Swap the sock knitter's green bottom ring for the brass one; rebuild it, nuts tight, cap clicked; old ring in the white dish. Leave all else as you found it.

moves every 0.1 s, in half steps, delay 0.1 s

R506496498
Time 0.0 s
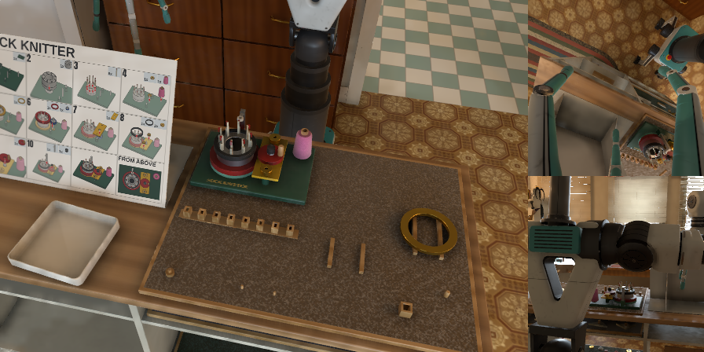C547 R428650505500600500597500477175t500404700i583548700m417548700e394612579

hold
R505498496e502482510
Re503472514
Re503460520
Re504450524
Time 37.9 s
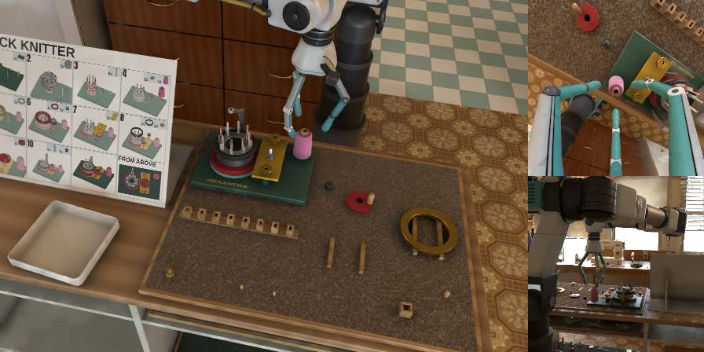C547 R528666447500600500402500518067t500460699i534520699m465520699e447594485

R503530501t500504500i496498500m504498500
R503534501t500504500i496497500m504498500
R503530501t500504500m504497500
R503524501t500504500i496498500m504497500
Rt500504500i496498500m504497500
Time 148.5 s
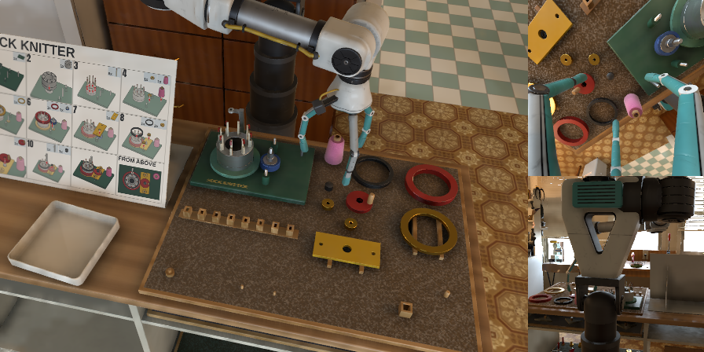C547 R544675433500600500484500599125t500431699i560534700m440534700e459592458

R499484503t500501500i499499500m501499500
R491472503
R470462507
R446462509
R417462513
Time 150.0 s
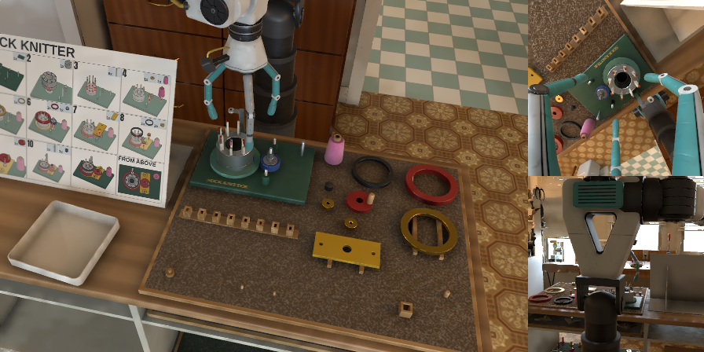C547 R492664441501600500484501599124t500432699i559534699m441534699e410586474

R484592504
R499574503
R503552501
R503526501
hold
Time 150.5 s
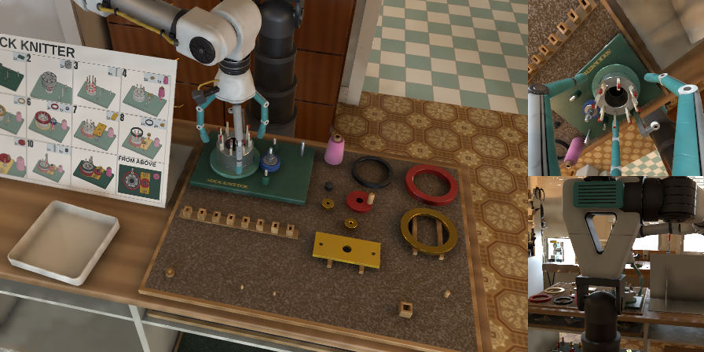C547 R490679441500600500484500599124t500432699i559534699m441534699e409594475

hold
hold
R503498501
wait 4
R501498502
hold
hold
hold
R503514501
R502530499
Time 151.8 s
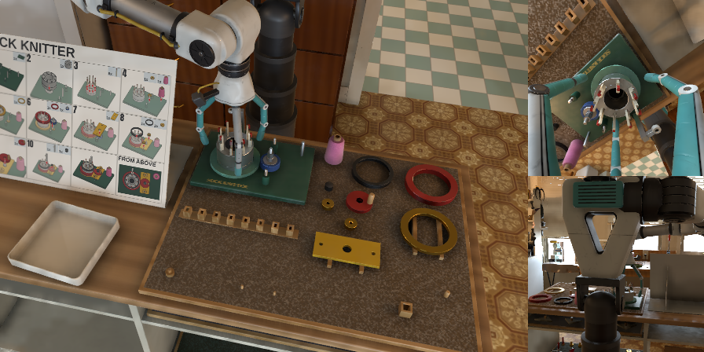C547 R490680441500600500484500599124t500432699i559534699m441534699e409594475

R502538499
R503536501
R503522501500500500500
R503510501
hold
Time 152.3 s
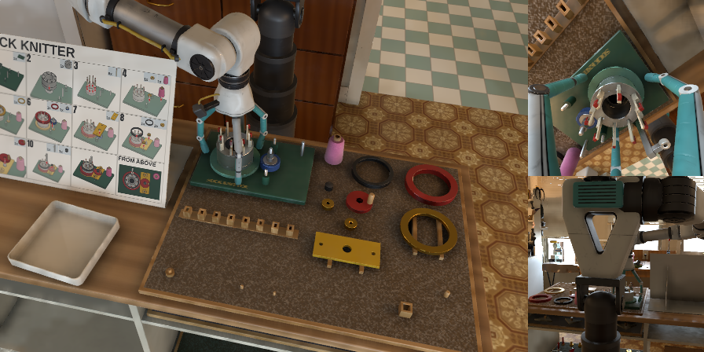C547 R490686441500600500484500599124t500432699i559534699m441534699e410597475

hold
Rt500507500i494497500m506497500
Rt500513500i489494500m510494500
Rt500514501i488494501m512493501
Rt500507501i488493501m512493501
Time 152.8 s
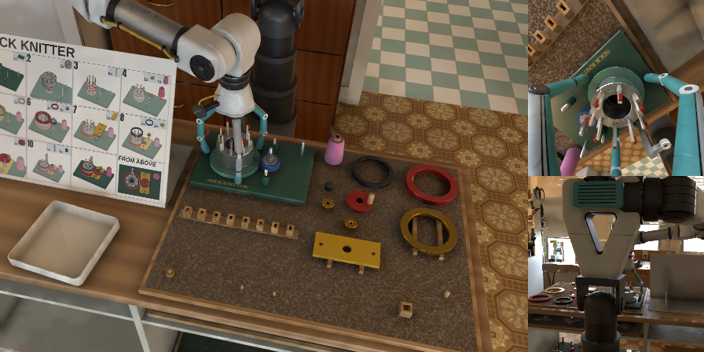C547 R490686441500600500484500599115t500438699i557532699m444532699e410597475

Rt500505500i494497501m507496501
Rt500514499i484490500m518489500
Rt500523498i472484498m529483498
Rt500525498i468482497m533480497
Rt500524498
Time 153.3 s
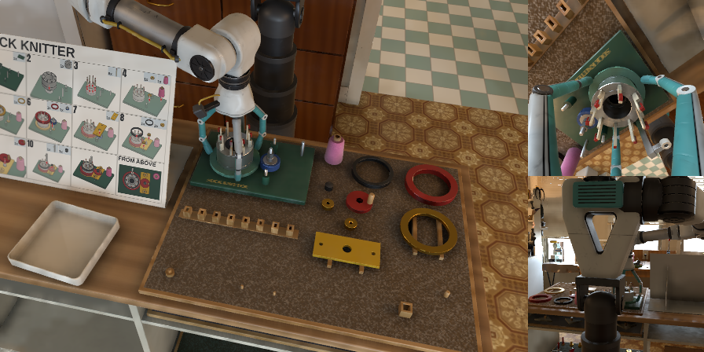C547 R490686441500600501484499599105t500444699i552530699m447531699e410597475

Rm531481497
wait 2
R501502504
R501498504
R501492502
R501486502m532481497
R501472502
R501456504e494472500
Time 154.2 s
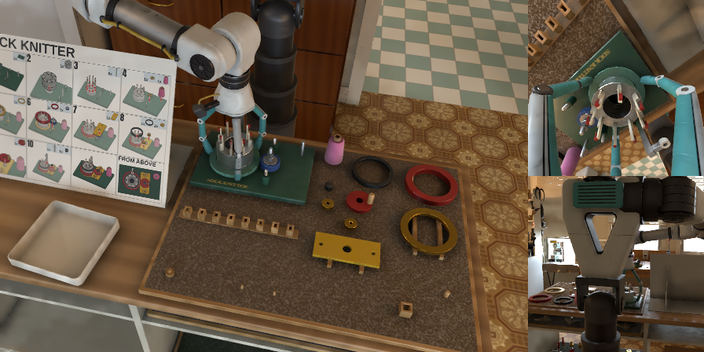C547 R490685441500600500484500599105t500444699i551530699m447530699e410596475

R503444503
R503436503
R503430501
R501424502
R501406502
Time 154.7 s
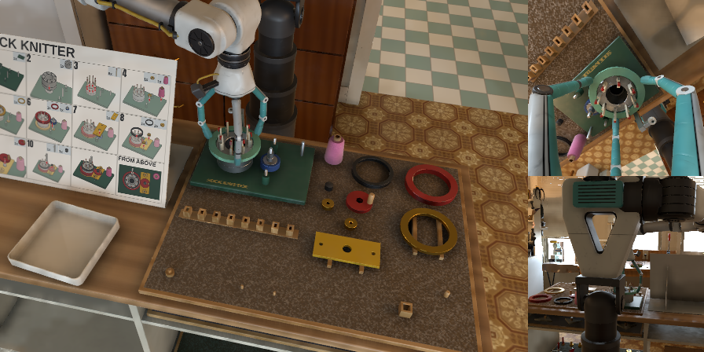C547 R490673441500600500484500599105t500444699i551530699m447530699e409590475

R503388501
R501374497
R497372491
R482384468503502501500
R464404443503504501500m533482496
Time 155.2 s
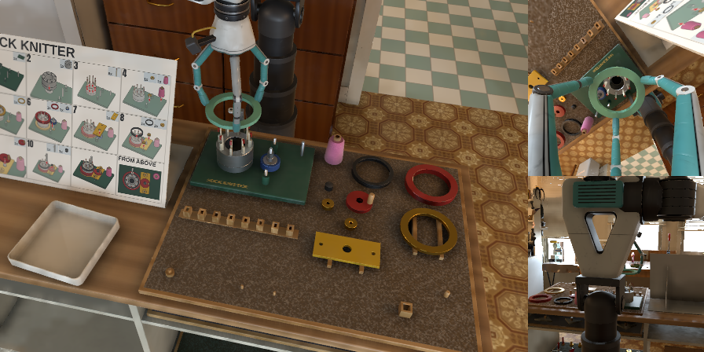C547 R488646438500600500484500599105t500444699i551530699m447530699e408577475

R449436419500508500500
R439464403500508500500
R432488395500508500500
R427500394500508500500
R421514401498508501500
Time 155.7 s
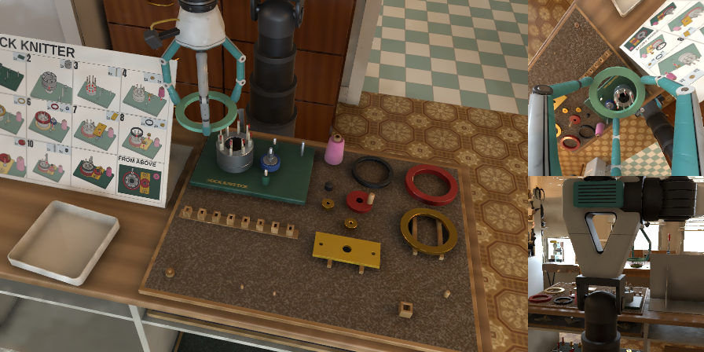C547 R475639418501600502490499599105t500444699i551530699m447531699e408574475

R415524412498508501500
R408536423498508501500
R403544433499508503500
R401554445497508503500
R401562457496506501500
